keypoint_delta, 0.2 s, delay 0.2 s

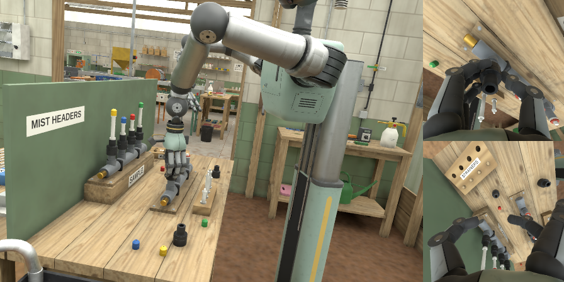R -131 200 1490, 0 100 0, 86 0 -51, 47, tips 0 -33 129, 23 103 129, 0 31 130, -23 103 129. L -99 366 1040, 1 100 0, -50 1 86, 31, tips 0 20 143, 23 -12 144, 0 -28 147, -23 -11 143. Base. Camera 483, 3 22 97, 99 -12 0

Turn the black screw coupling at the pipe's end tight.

R500500500504500497497500502t500500500i500500500m500500500r500500500 L505501498536499491463500511t500472486i500507497m500531489r500505498 B500500500
